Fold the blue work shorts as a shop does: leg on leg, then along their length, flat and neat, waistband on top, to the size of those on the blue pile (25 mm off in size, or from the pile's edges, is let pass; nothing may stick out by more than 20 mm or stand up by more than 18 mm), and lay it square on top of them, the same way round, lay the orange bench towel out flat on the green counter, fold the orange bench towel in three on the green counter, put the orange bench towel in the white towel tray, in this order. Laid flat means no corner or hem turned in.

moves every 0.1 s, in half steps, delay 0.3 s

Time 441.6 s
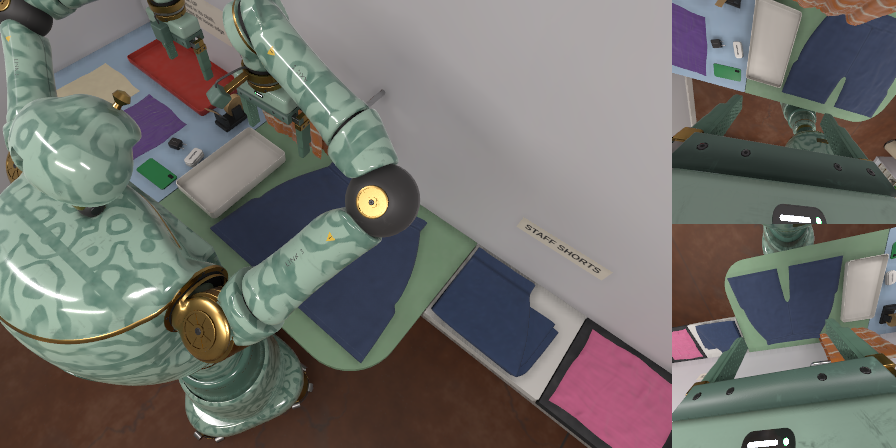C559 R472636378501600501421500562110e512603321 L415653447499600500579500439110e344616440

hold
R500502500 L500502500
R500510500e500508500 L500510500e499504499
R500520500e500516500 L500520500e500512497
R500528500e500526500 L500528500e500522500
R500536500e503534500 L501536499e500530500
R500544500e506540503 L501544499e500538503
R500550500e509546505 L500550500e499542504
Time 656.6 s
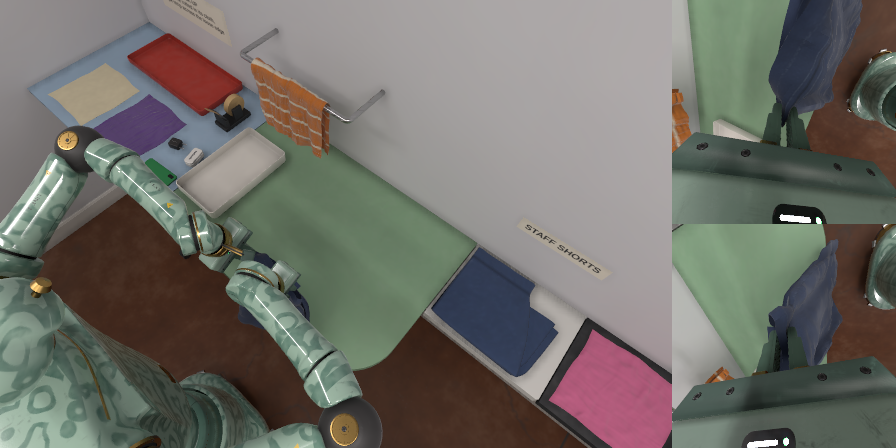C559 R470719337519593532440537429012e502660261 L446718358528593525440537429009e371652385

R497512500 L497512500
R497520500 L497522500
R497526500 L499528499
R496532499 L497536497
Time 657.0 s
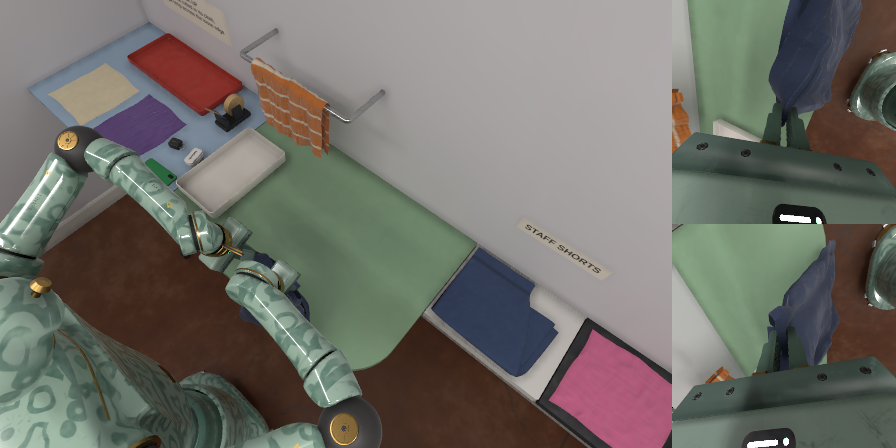C559 R470720337519593532440537429012e502661261 L446719358528593525440537429009e371653385

R496538499 L496540499
R496538499 L494542500
R496538499500500497500 L494542500
R496538499 L494542500
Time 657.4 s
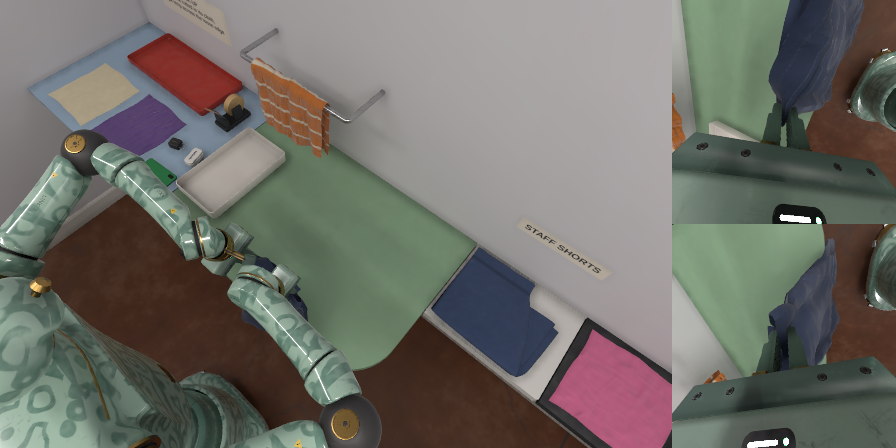C559 R470726337519593532440537429012e503666262 L445726358528593525440537429009e372658386

R494536500 L496540499
R496538499 L496542499
R496538499 L493544499
R494538500 L493544499
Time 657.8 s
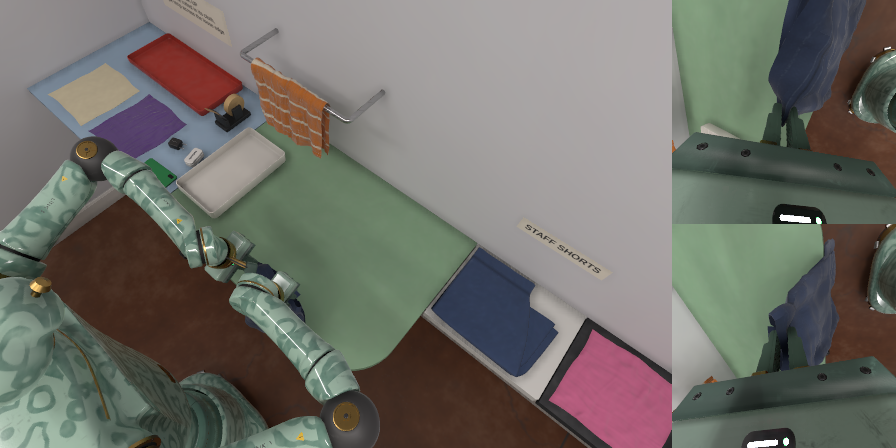C559 R469735337521593532440538429012e502671264 L444736358528593525440537429009e373664387

R493538499 L493544499
R493538499 L493546499
R494538500 L491544498
R494536500 L493542496
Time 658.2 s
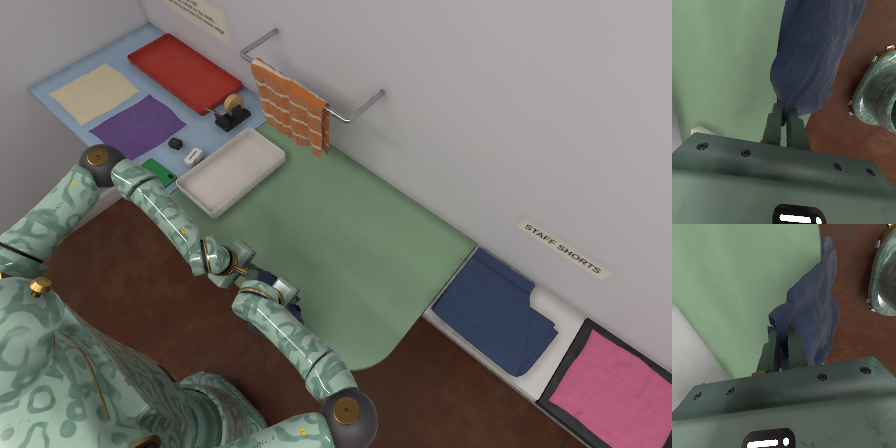C559 R468744337520593532440537429012e502677265 L443746358528593525440537429009e373671387

R496536499 L494542497
R497534500 L496538499
R499532501 L499532501501498499500
R506530508501500499500 L505530507
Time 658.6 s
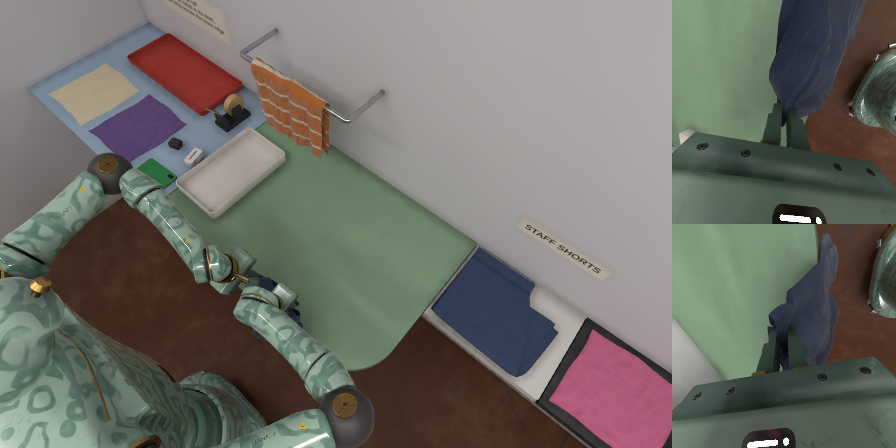C559 R467752337520593532440537429012e501681267 L442754358528593525440537429009e373676387

R515530516504500498500 L510528512501500499500
R522526526504500498500 L515524519503500497500
R526524531504500498500 L518520525503500497500
R527520533503500497500 L520516526503500497500
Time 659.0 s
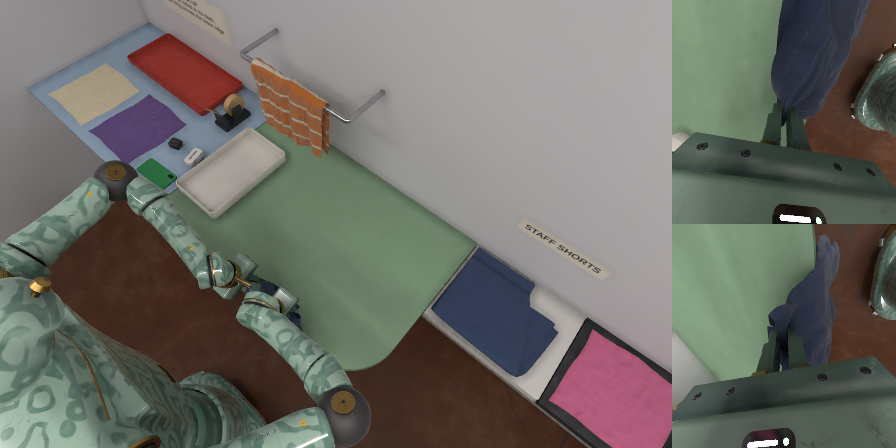C559 R468760339521592532441538429012e500688267 L442763359529592526441538429009e374683386

R526516531503500497500 L521512524
R527512530504500498500 L522510526503500497500
R527512530504500498500 L524510527
R528512531503500497500 L525508529501500499500
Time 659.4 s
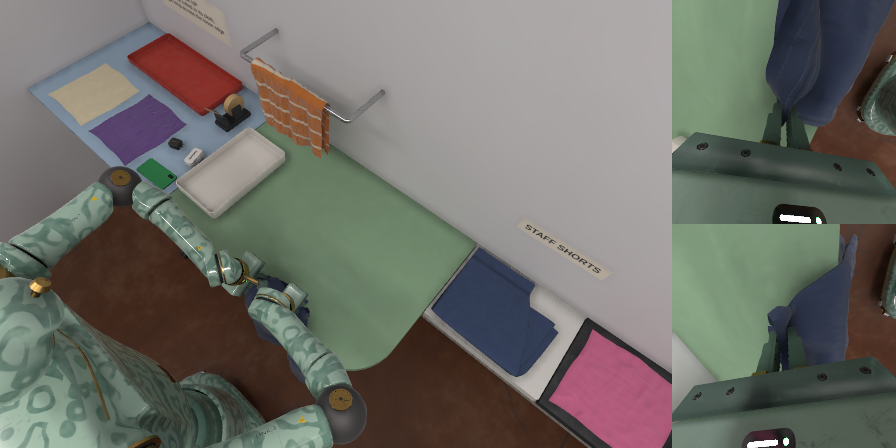C559 R473766345522591534441540430012e499691270 L446768364530591527441540430009e375686385

R527510533503500497500 L525506529501500499500
R525506529 L524504527503500497500
R522504526503500497500 L521502524
R518502519 L518500519
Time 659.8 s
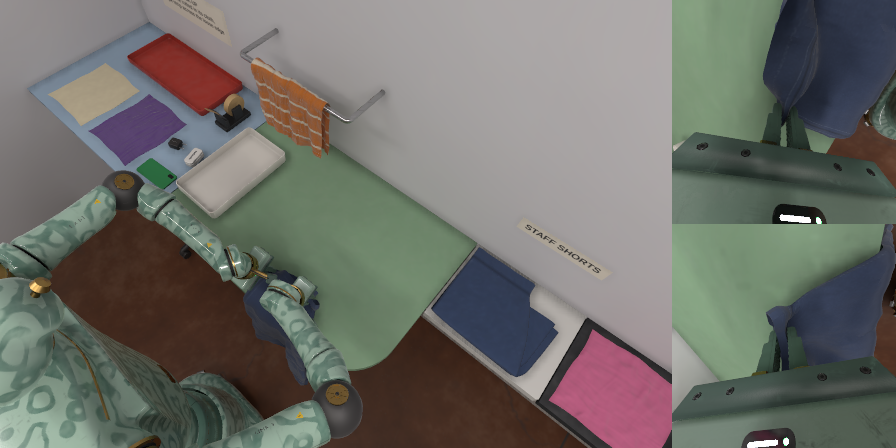C559 R480769352523591535442542431012e497693272 L452770370531591528441542431009e376688384

R512500514 L512500514501500499500
R506500508503500500500
L501498501
R501498499
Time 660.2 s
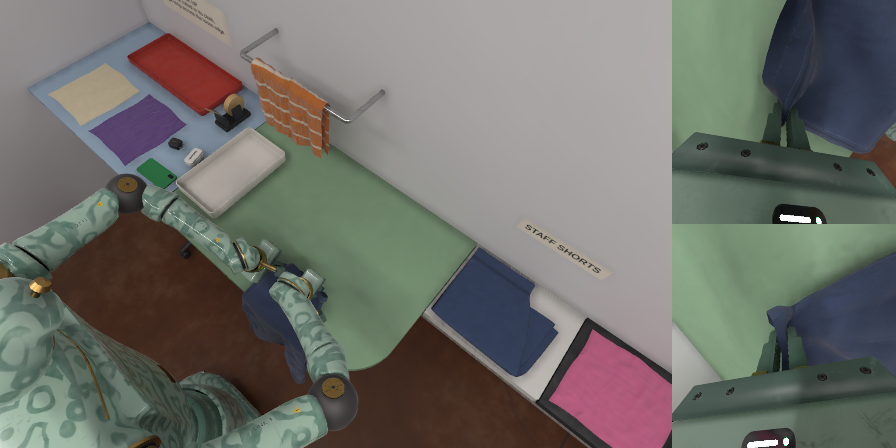C559 R484770357525590536442544431012e496694274 L456771375532590529442543431009e377689383

hold
hold
hold
hold
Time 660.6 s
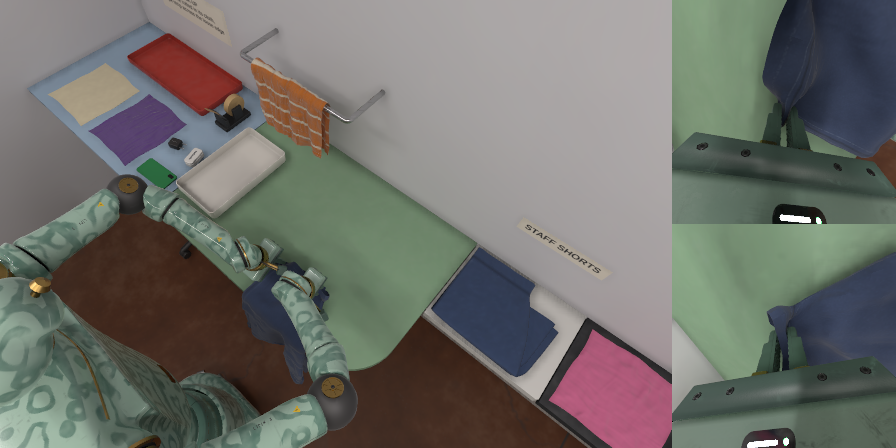C559 R485770358524590537442544431012e496694274 L457771376533590530442544431009e377690383

hold
hold
hold
hold
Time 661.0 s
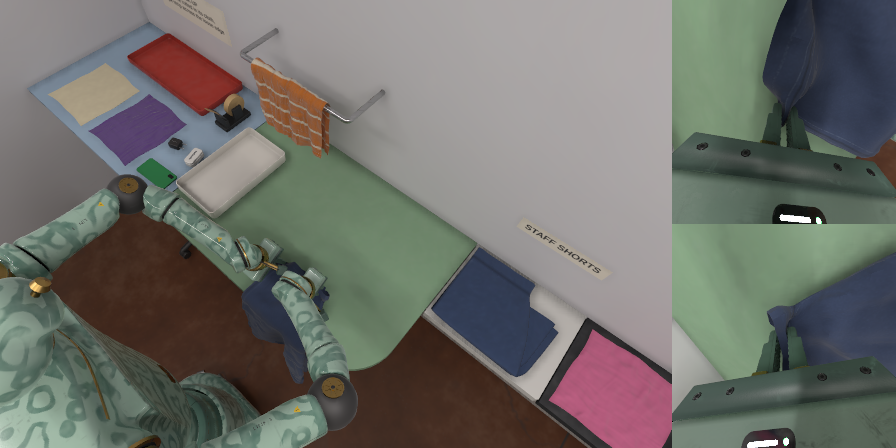C559 R485770358524590537442544431012e496694274 L457771376533590530442544431009e377690383

hold
hold
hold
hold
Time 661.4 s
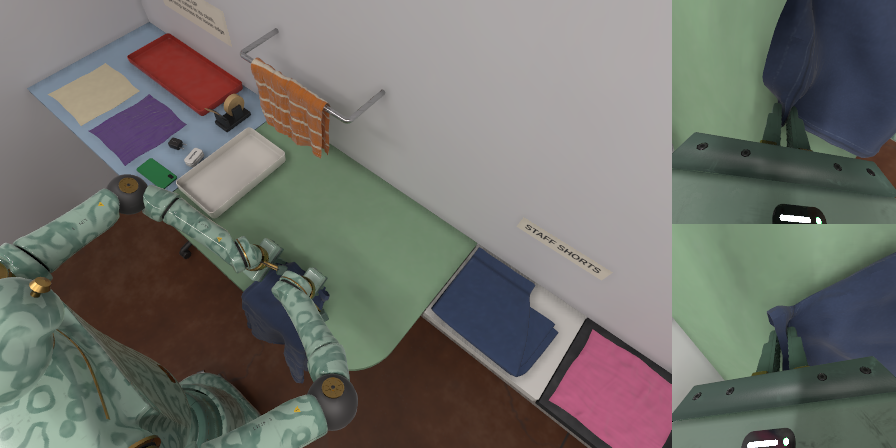C559 R485770358524590537442544431012e496694274 L457771376533590530442544431009e377690383

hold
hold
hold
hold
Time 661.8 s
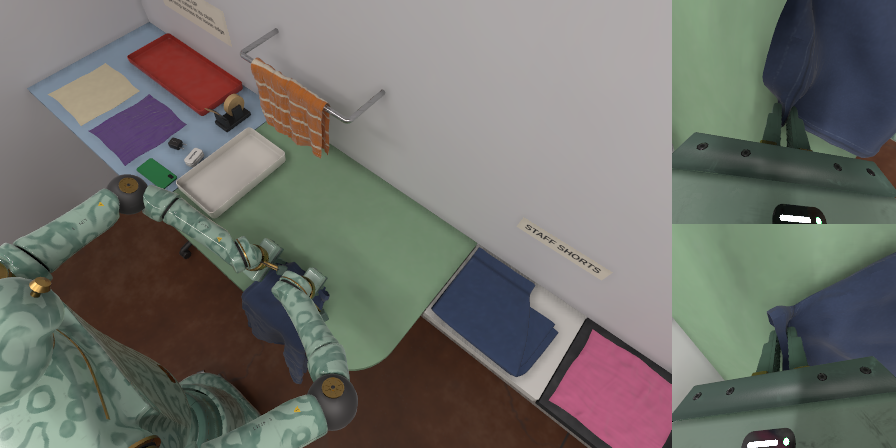C559 R485770358524590537442544431012e496694274 L457771376533590530442544431009e377690383

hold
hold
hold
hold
B501500500
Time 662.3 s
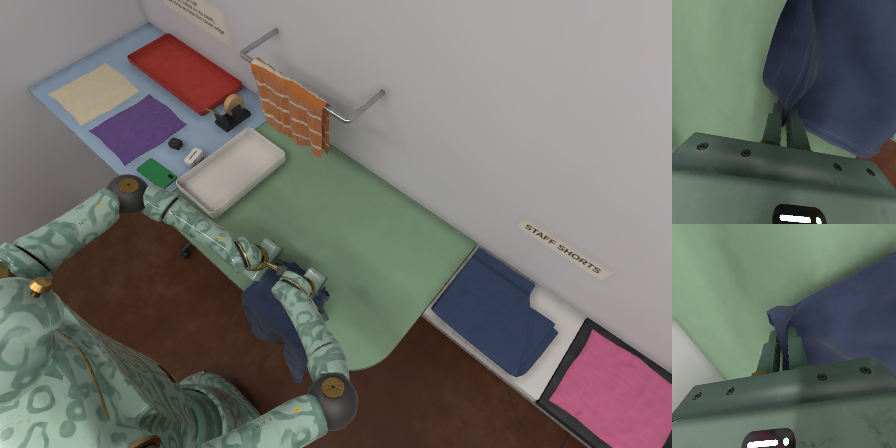C559 R485770358524590537442544431012e496694274 L457771376533590530442544431009e377690383

B502500500
B504500500
B506499500
B508499500
B510499500
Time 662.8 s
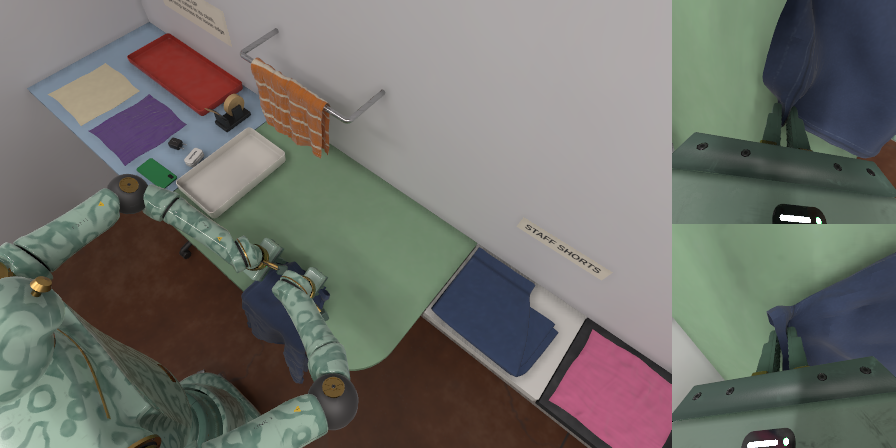C559 R485770358525590537442544431012e496694275 L457771376533590530442544431009e378690384

B512500500
B514499500
B515499500
B517499500
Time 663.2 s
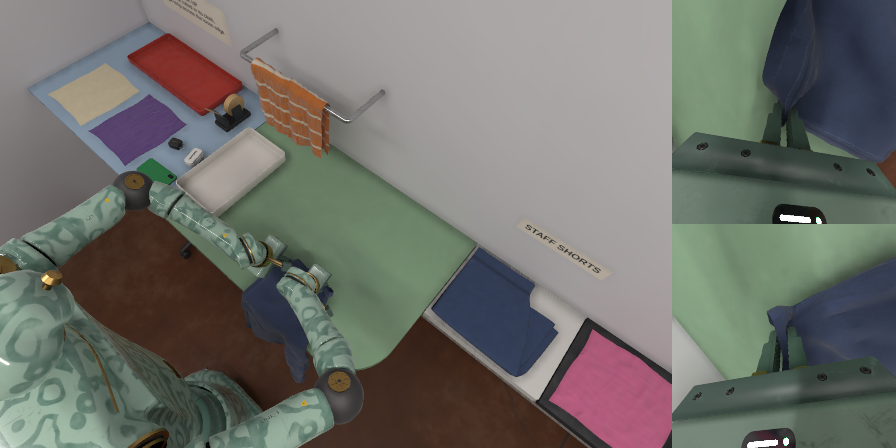C559 R488770361524590537442544431012e499694278 L460771379533590530442544431009e381690387

B518499500
B519499500
B521499500
B522499500
